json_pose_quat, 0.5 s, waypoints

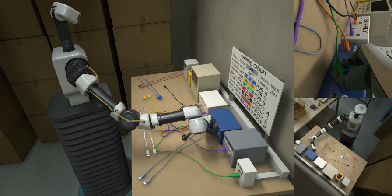R 609 -475 887, 67 -16 -73, 29 96 5, 0, tips 29 40 123, 15 60 126, 6 45 62, -10 43 56, -22 41 51. Base. Camera 50 -1154 1658, 25 81 -53, 93 -35 -10
{"arm": {"position": [0.609, -0.475, 0.887], "rotation": [0.369, 0.146, 0.917, -0.029], "gripper": 0.000, "thumb": [0.029, 0.040, 0.123], "index": [0.015, 0.060, 0.126], "middle": [0.006, 0.045, 0.062], "ring": [-0.010, 0.043, 0.056], "little": [-0.022, 0.041, 0.051]}, "base": [0.000, 0.000, 0.000]}

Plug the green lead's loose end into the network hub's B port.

{"arm": {"position": [0.603, -0.475, 0.886], "rotation": [0.369, 0.150, 0.917, -0.031], "thumb": [0.019, 0.069, 0.108], "index": [0.023, 0.023, 0.105], "middle": [0.006, 0.045, 0.063], "ring": [-0.011, 0.044, 0.055]}}
